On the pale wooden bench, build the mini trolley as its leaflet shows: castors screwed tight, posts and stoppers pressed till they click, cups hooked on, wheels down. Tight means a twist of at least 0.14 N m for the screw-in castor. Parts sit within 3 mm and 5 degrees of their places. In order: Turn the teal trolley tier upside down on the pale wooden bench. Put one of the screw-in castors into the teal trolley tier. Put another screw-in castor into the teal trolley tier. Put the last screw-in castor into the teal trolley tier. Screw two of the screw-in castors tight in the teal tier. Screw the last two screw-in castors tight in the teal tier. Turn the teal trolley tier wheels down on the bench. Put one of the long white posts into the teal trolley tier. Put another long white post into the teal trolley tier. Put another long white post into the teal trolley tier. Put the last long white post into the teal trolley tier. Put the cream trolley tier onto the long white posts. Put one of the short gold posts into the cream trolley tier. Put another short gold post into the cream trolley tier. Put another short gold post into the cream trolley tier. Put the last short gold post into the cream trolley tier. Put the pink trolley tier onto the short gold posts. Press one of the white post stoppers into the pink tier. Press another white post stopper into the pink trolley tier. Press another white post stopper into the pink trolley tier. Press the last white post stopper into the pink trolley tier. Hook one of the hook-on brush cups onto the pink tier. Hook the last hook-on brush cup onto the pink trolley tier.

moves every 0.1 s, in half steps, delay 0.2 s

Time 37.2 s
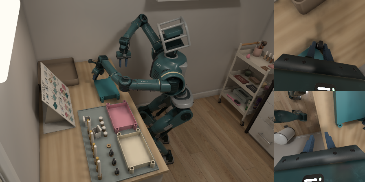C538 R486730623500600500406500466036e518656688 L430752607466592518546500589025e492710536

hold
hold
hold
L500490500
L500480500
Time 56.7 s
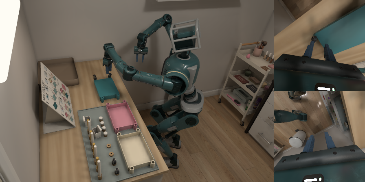C538 R520730646500600500400500495036e571656698 L458738610499600500467500406036e499697549

L486504406501408498500
L486502404501408498500
L487502407499410497500
L487502407499410497500
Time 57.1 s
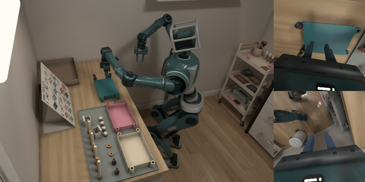C538 R520730646500600500400500495036e571656698 L455738591500600500529500404036e498697533

L486502406500408500500
L485502408500408500500
L487502418501418498500
L490502429501430498500
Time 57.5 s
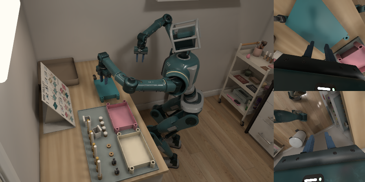C538 R520730646500600500400500495036e571656698 L452738572499600500581501442036e501698518

L494500448500448500500
L496500467498466499500
L496500485498484499500
hold
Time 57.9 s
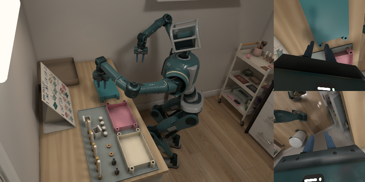C538 R520730646500600500400500495036e571656698 L451738559500600500599500484036e504699509

hold
hold
B501501504
B504504515
B508508531
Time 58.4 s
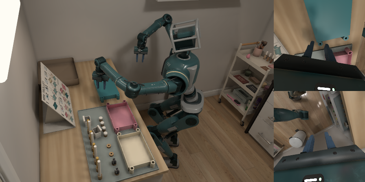C538 R520730646500600500400500495036e571656698 L450738558500600500599500488036e504699508

B511513547
B513517559
B515519568
B516520573
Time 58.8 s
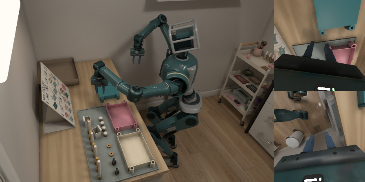C538 R511730635500600500401500485036e559656693 L450738540500600499600500498036e508699498

B517520574
B516519569
B514517561
B511514549
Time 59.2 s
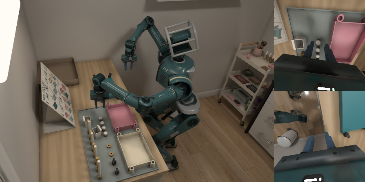C538 R496730608500600500406500465036e531656676 L456738503500600500598500519036e520699475

B508510535
B504505518
hold
hold
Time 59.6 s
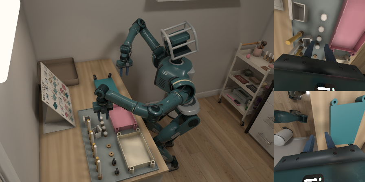C538 R489730590500600500412500453036e513656660 L463739480500600500595500531036e533699459

hold
hold
L501500498
L503500488
L509500473
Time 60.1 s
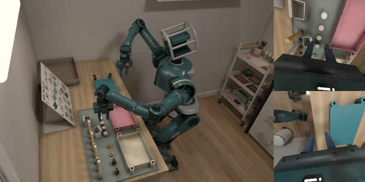C538 R489730590500600500412500453036e512656659 L463738480500600500595500531036e533699458

L518502449
L526502428
L532502407
L536502395500498500500
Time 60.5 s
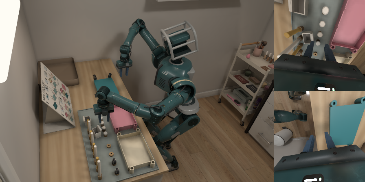C538 R489730590500600500412500453036e512656659 L465738475500600500595500531036e536700456

L538504390
L539504388
L539504388
L538504390
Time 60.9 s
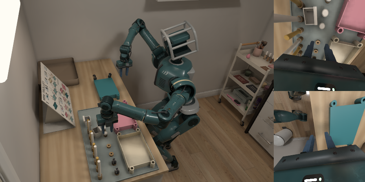C538 R489730590500600500412500453036e512656659 L473739454500600500595500532036e546701450

L534508399
L530514410
L524522432497498501500
L516526452
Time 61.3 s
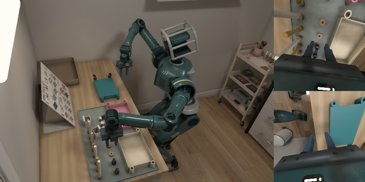C538 R489730590500600500412500453036e512656659 L480740432500600501595499532036e552701446

L507524477
L502520492500500500500
L500510500
hold
